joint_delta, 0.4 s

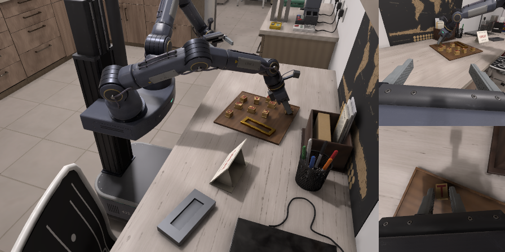R joints -19 73 16 48 -54 45 35, 711 84 782, 51 13 -85, 25 -97 0, 28. L joints 92 30 23 101 53 90 32, 326 446 887, 71 -70 -7, -70 -71 -5, 110. Torso joints 389. Base. Camera 643 -1006 1450, -27 75 -60, 95 32 -1

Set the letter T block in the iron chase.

R502500507499494503501472 L500501500500500500500500 B500500500
